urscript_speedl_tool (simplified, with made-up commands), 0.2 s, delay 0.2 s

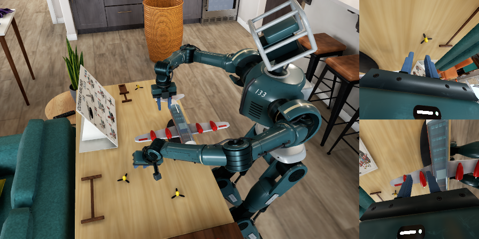R -68 854 1131, 0 100 0, 97 0 24, 37. L -159 935 830, -41 84 36, -91 -32 -28, 29. Base. Camera 1069, 0 64 77, 100 -1 0

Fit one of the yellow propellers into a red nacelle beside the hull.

right: speedl(in_tool([0.000, 0.000, 0.000, 0.00, 0.00, 0.00]), a=5)
right: rq_move(170)
left: speedl(in_tool([-0.013, 0.054, 0.190, -0.08, -0.28, -0.98]), a=5)
left: rq_move(188)
set_base([0.000, 0.000, 0.00])
